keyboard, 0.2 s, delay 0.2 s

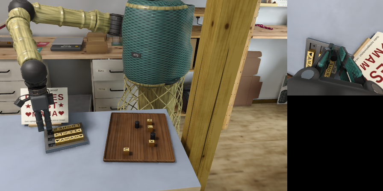R -377 553 758, 0 100 0, -40 0 92, 19. Base. Camera 1460, 2 47 88, 100 -4 0

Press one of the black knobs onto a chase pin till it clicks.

> f7 x19
